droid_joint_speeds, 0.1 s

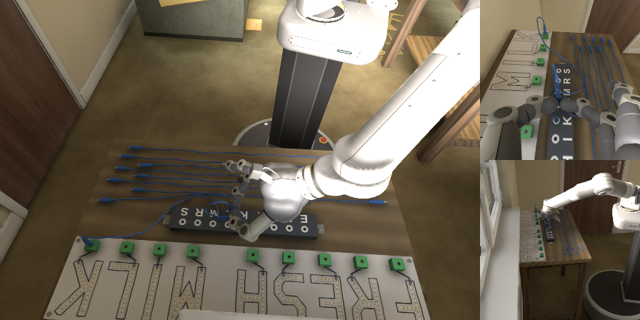R joints -57 66 -58 101 -4 40 169, 654 -42 99, 22 -70 -68, -96 -29 -1, 3, tips 0 -15 159, 30 94 177, 0 10 161, -30 95 176. Torso joints 768. Base. Camera 892 53 645, -54 -19 -82, -35 94 2

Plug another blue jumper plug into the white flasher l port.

[0.02, 0.39, -0.03, -0.15, 0.32, -0.02, -0.01, 1.00, 0.000, 0.021, 0.001, 0.000, 0.000, 0.000, 0.000, -0.010, 0.000, 0.000, 0.000, 0.000, 0.012, 0.000, 0.000, 0.00]
